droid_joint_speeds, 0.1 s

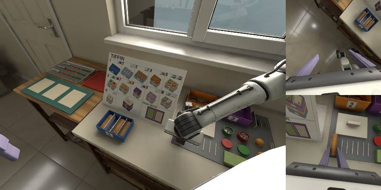R joints 83 58 -123 132 43 -81 137, 341 -307 25, 24 -29 -93, -77 -64 0, 25. L joints -29 130 41 121 -57 77 -129, 362 251 295, 0 0 -100, 0 -100 0, 128. Torso joints 388. Base. Head -24 44. Camera 145 -33 581, 66 -29 -70, -41 -91 0

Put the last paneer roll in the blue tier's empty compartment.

[0.08, 0.05, 0.05, 0.09, 0.09, -0.07, -0.05, 0.81, 0.00, -0.01, 0.00, 0.00, 0.00, 0.00, 0.00, 0.00, 0.000, 0.000, 0.000, 0.00, 0.00, 0.00]
